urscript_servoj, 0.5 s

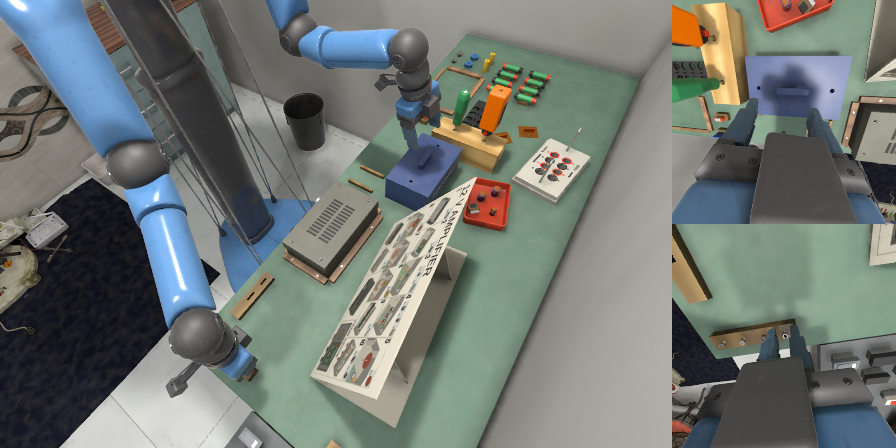R joints 28 19 64 0 -82 -118, 487 -429 45, 0 0 -100, 100 1 0, 19. L joints -5 8 100 -10 -98 -8, 523 217 172, 18 15 -97, -17 -97 -18, 71. Torso joints 816. Base. Camera 785 -396 780, -39 39 -83, 80 59 -9
servoj([0.4830, 0.3241, 1.1103, -0.0005, -1.4373, -2.0675]) # right
rq_move(204) # right
servoj([-0.0806, 0.1455, 1.7366, -0.1700, -1.7049, -0.1405]) # left
rq_move(63) # left
set_torso([0.816])
set_base([0.000, 0.000, 0.0000])

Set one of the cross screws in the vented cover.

servoj([0.4824, 0.3361, 1.0547, -0.0005, -1.3934, -2.0669]) # right
rq_move(255) # right
